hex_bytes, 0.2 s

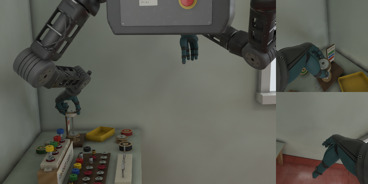R 201 223 1631, 0 100 0, 33 0 94, 96, tips 15 -12 123, 21 106 124, 4 106 125, -13 107 122. L -308 440 1642, 15 91 38, 94 -1 -35, 49, tips 15 -12 124, 23 -76 126, 6 -76 125, -10 -41 58. Base. Camera 591, -1 21 98, 100 3 0

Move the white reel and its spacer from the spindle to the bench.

8008008008008008000008008008008008008008008008008008008008A278F6B3800800800A428008008008008008008008008008007F47EC800800800
